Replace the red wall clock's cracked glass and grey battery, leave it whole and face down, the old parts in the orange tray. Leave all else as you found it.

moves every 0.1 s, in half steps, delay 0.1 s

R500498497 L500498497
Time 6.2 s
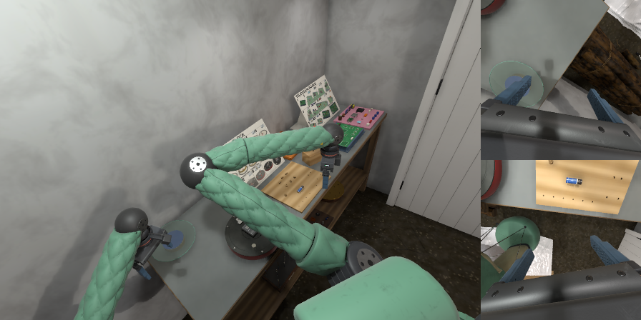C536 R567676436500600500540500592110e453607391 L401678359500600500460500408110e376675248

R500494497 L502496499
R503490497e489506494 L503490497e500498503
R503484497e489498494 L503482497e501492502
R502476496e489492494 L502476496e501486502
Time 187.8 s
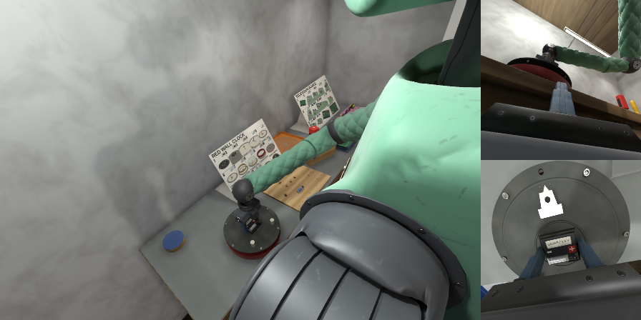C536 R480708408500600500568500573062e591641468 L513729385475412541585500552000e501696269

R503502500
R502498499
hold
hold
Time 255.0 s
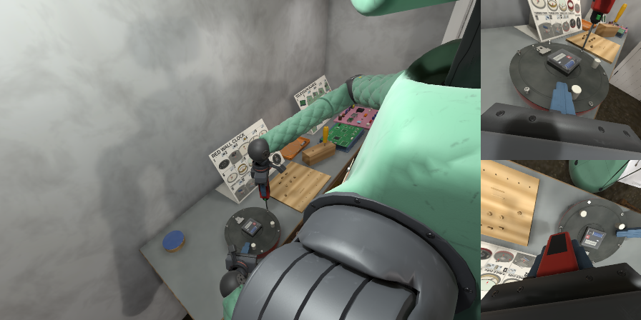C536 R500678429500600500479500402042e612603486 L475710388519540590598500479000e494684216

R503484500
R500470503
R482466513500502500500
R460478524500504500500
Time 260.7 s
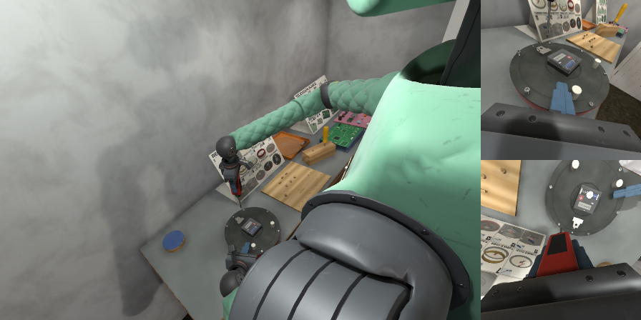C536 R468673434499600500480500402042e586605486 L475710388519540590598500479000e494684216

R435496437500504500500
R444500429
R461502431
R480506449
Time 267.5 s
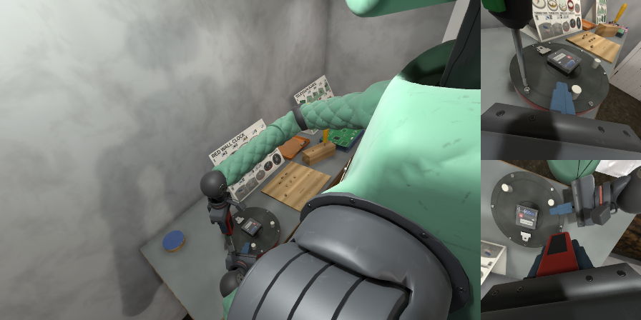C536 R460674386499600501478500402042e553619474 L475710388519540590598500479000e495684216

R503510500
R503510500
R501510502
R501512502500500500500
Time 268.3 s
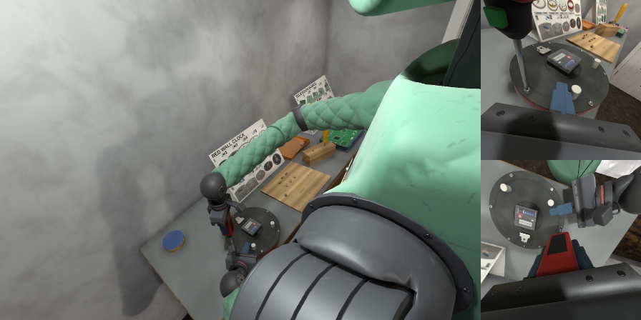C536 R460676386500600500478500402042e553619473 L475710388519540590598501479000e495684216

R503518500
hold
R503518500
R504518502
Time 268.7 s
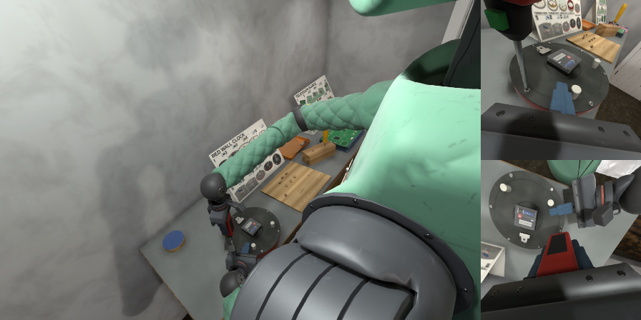C536 R460677386500600500479500402042e553620473 L475710388519540590598500479000e494684216

R504518502
hold
R503518500
R503518500
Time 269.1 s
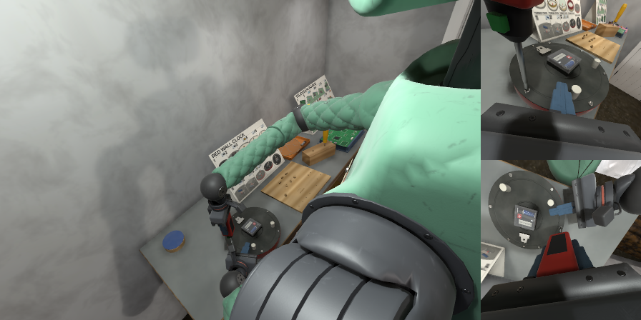C536 R460677386500600500479500402042e553620473 L475710388519540590598500479000e494684216

hold
R504518502
hold
R504518502
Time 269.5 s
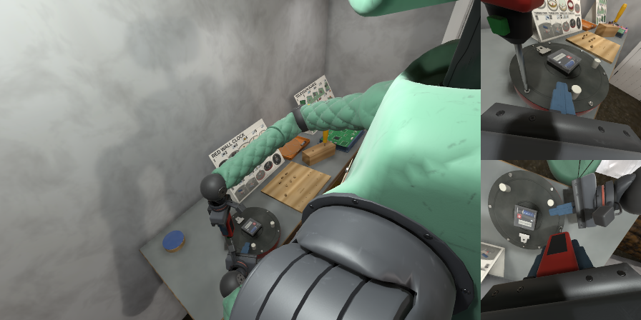C536 R460677386500600500479500402042e553620473 L475710388519540590598500479000e494684216

hold
R503518500
hold
hold
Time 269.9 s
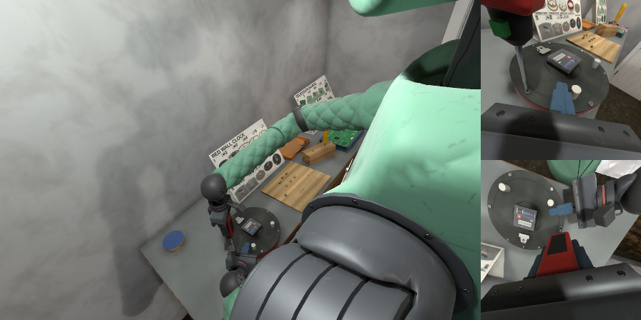C536 R460678386500600500478500402042e553620473 L475710388519540590598500479000e494684216

R504516502
hold
hold
hold
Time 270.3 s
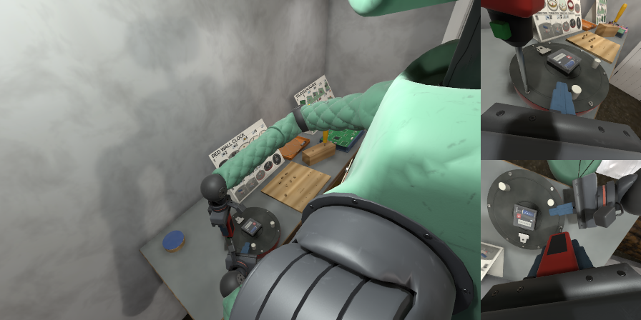C536 R460678386500600500480500402042e553620473 L475710388519540590598500479000e494684216

hold
hold
hold
hold
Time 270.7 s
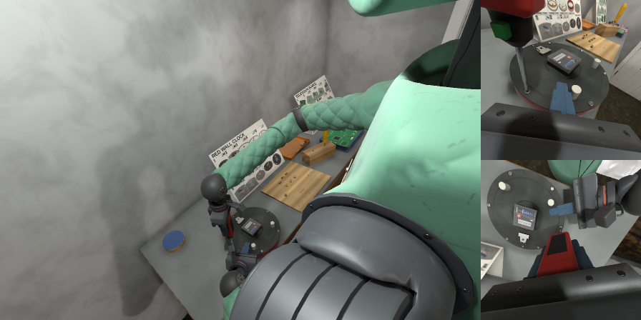C536 R460678386500600500480500402042e553620473 L475710388519540590598500479000e494684216

R503508500501500502500
R503498500501496502500
R503478500
R505456503 L504518499
R512436511500504500500 L506502498
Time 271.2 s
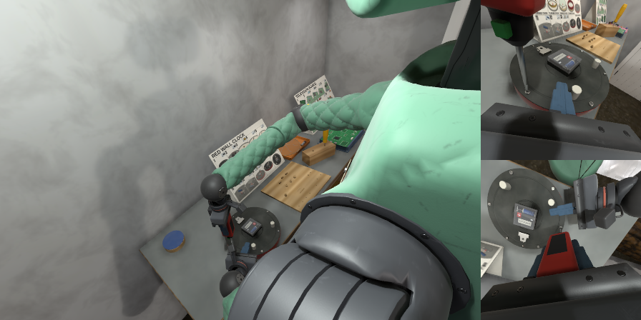C536 R460677386500600500481500402042e553619473 L475710388519540590598500479000e495685216

R522434523500512500500 L505484493
R549456553500528500500 L500470476
R573480585500542500500 L495468451
R585494598498550501500 L492476427
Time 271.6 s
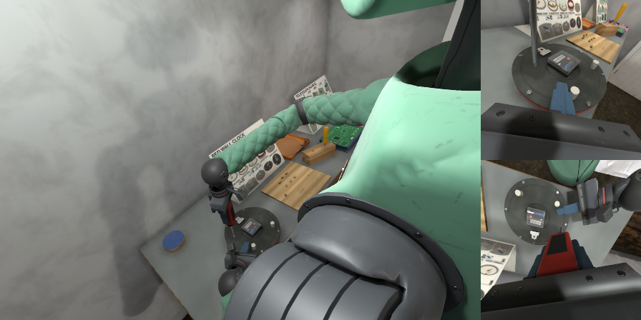C536 R465665393500600501471501404042e560614478 L474707386519542589598500479000e496684214

R586496600500552500500 L488480415
R584498600502552499500 L488486425
R581498599502552499500 L488490447
R581500599500550500500 L495496476
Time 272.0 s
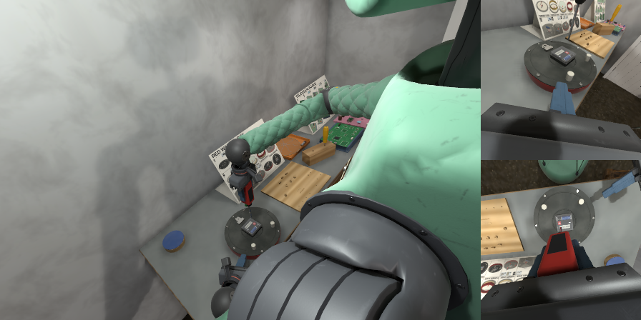C536 R486663417500600500433500426042e597608486 L471702368519543588598500479000e491672195

R582500601500550500500 L500500494
R585498601500550500500
R585496601500550500500
R584498597500550500500e593458491
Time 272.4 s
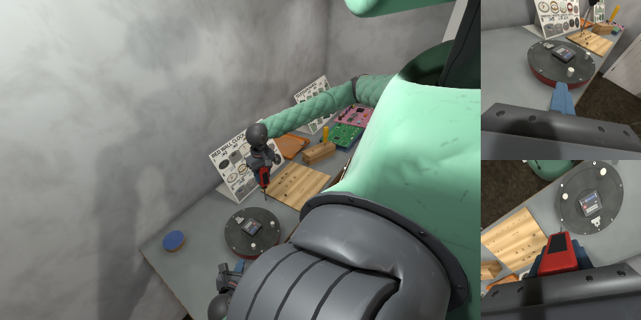C536 R504663439500600500410500457042e627600485 L470702366519543588598500479000e490672195

R584498600502552499500e589454489
R581496597502550499500
R582496598500550500500
R583498602500552500500
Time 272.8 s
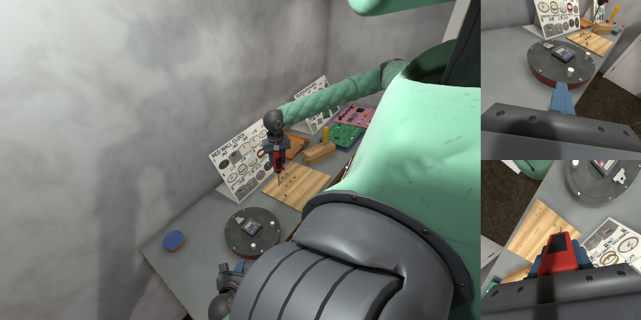C536 R520663457500600500401500490042e645590481 L470702366519543588598500479000e490672194

R584498600500550500500
R582496598500550500500
R584496600502550499500
R584496600502552499500
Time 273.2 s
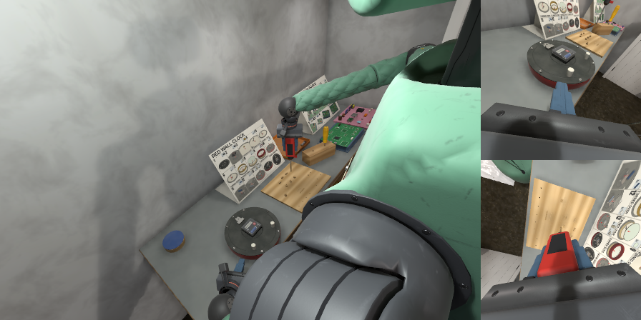C536 R541662482500600500406501534042e667577472 L470702366519543588598500479000e490672194

R582496598501552502500
R585498598501550502500
R585498598500550500500
R584496600502550499500
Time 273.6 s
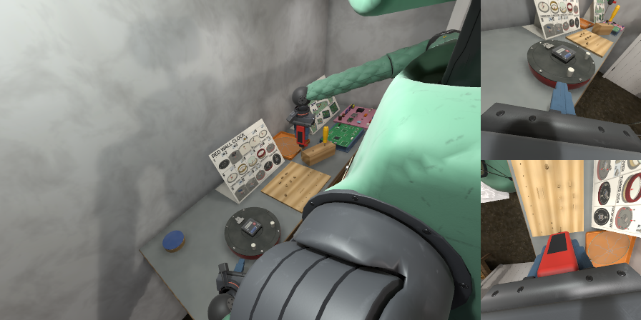C536 R559662504500600500426500567042e677568466 L470702366519543588598500479000e490672194

R580498595502548499500
R568502581500542500500
R550510557500532500500
R530524532
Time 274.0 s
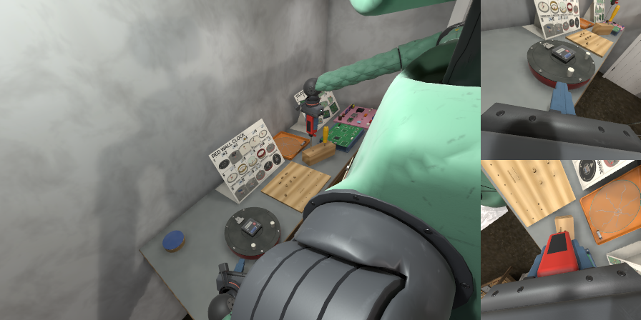C536 R574662522501600500453501588042e680565464 L470702366519543588598500479000e490671194

R513534512503504500500
R504524502
R504506499500500500500
hold
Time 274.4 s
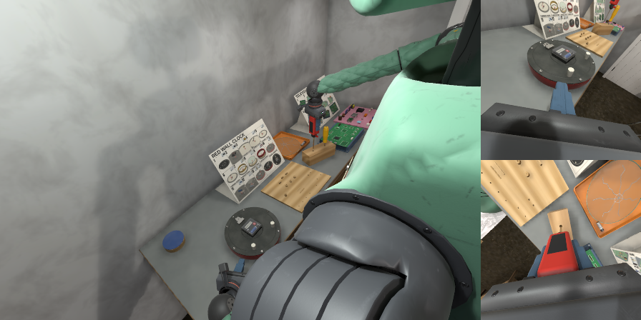C536 R577668525501600501457500590042e680566464 L470702366519543588598500479000e490671194

hold
R502498499
hold
hold
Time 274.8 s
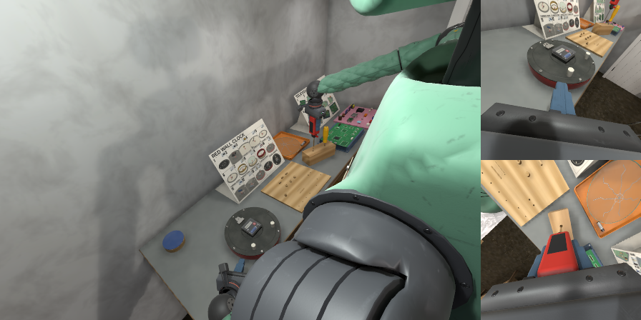C536 R577667525501600500457500590042e680566464 L470702366519543588598500479000e490671194

hold
R501508502
R500518503
R500524500
R502530499
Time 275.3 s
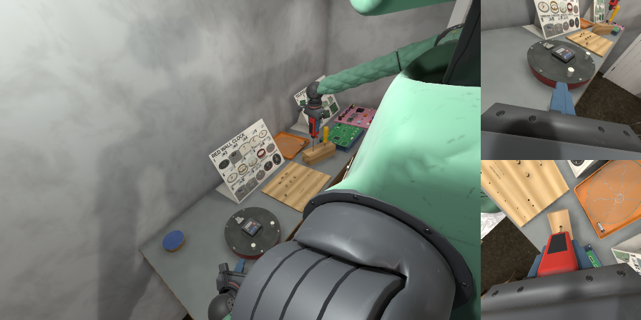C536 R576670525501600500457500590042e679568465 L470702366519543588598500479000e490671194

R503542500
R503552500
R503546500
R503536500e475522517
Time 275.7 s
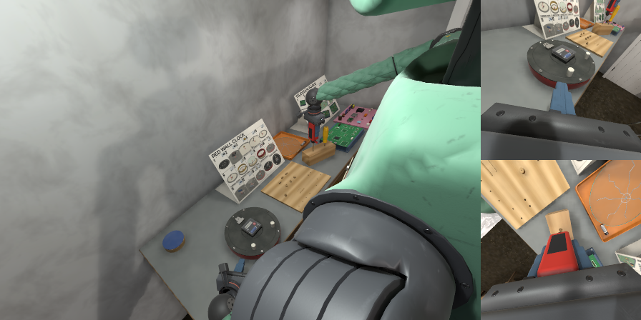C536 R576678525501600500457500590042e677571466 L470702366519543588598500479000e490671194

R503526500
R503516500
R503510497
hold
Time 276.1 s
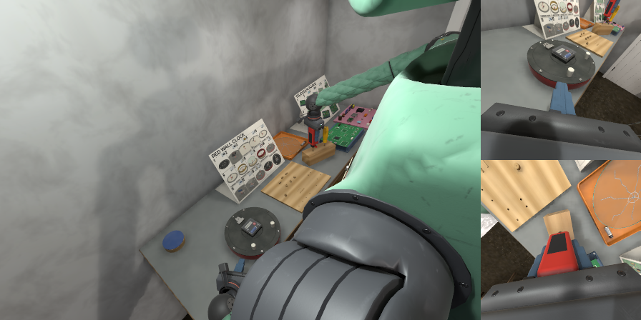C536 R577686525501600500457500590042e675573467 L470702366519543588598500479000e490672194

R503498500
hold
hold
hold
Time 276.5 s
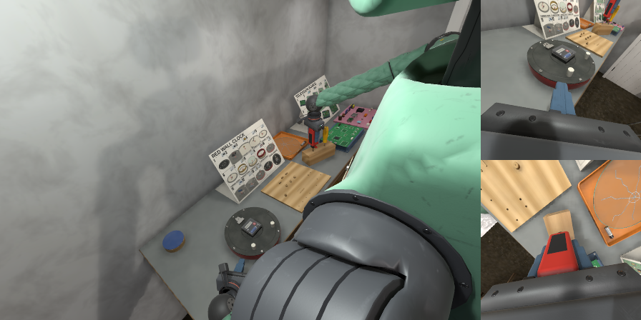C536 R577686525501600500457500590042e675573467 L470702366519543588598500479000e490672194

R503500500498500501530 L503500500500500500540
L503498500500500500540
L503498500500500500540
L504500499500500500540
R503502500 L504500499500500500538
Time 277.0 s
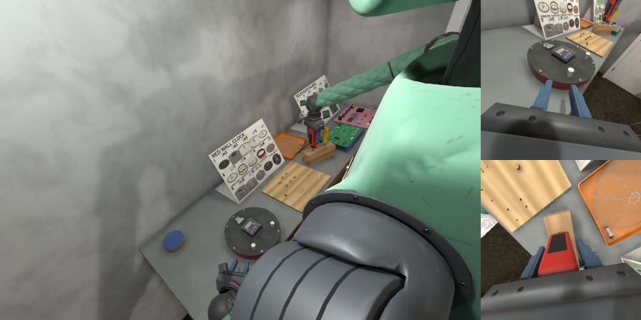C536 R576685525501600500457501590069e675573467 L470702366519542588598500479042e490672194

hold
hold
hold
R503480500
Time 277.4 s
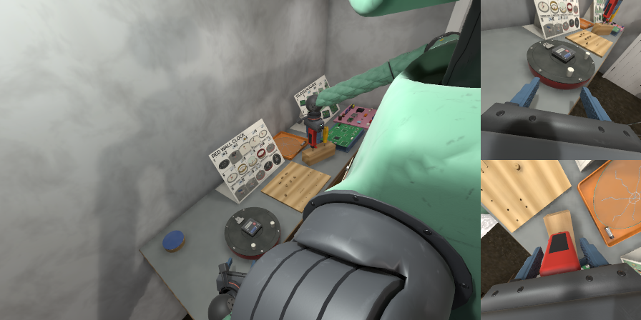C536 R576686525501600500457501590072e675573467 L470702366519542588598500479080e490672194

R503444500
R506414498
R510400494
R526406478
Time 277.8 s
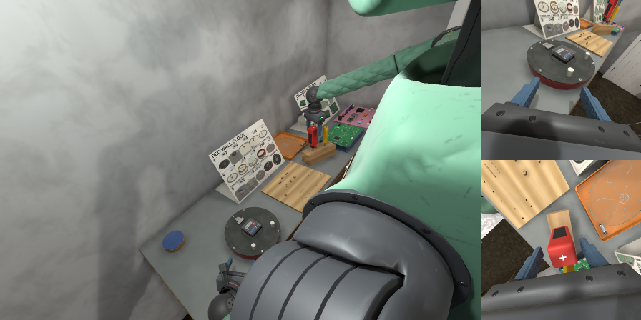C536 R577669525501600500457500590072e680566464 L470702366519542588598500479080e490671194

R550424457
R560446450
R556462454
R535480470
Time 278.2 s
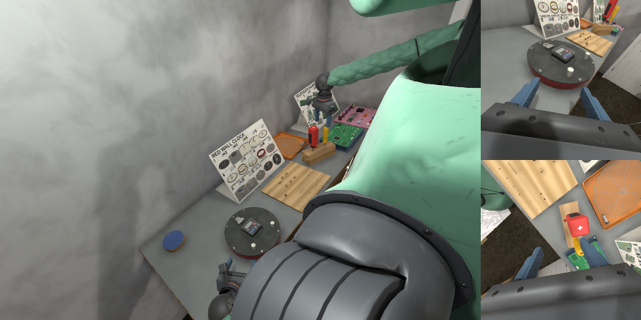C536 R586656516501600500457500590072e689557456 L471702366519542588598500479080e490672194

R516494488
hold
L501500502
hold
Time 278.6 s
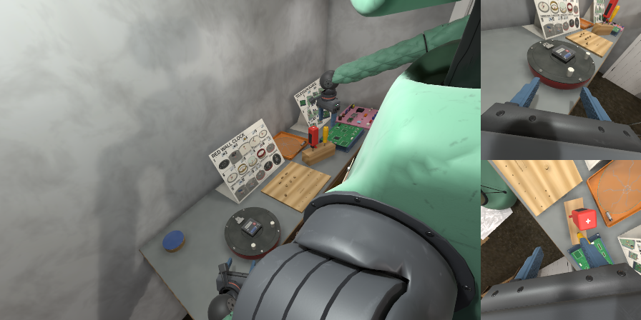C536 R589654513501600500457501590072e692553453 L470702366519542588598500479080e490672195

hold
hold
R506498498 L503500497
hold
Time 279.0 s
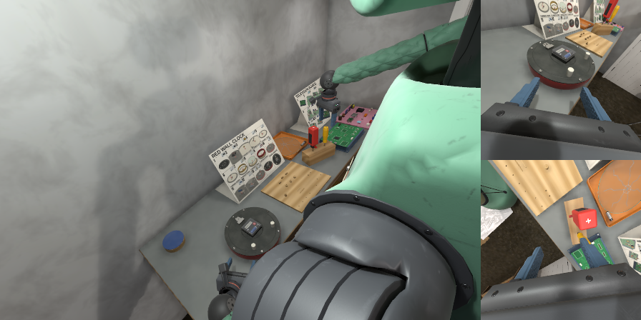C536 R589654513501600500457501590072e692553453 L470702366519542588598500479080e490672194

hold
R503502500 L503498500
hold
hold
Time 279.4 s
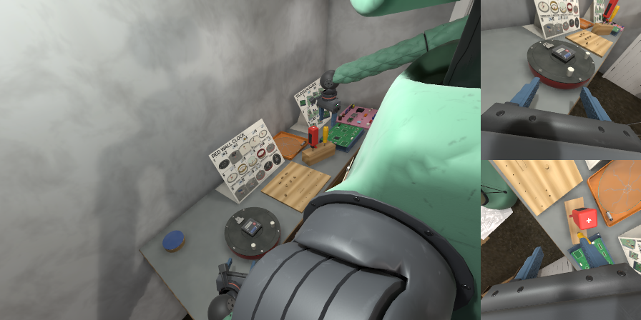C536 R589654513501600500457501590072e692553453 L470702366519542588598500479080e490671194

hold
hold
hold
hold
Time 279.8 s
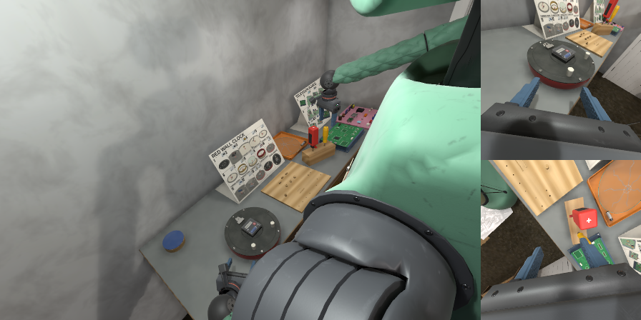C536 R589654513501600500457501590072e692553453 L470702366519542588598500479080e490671194

done
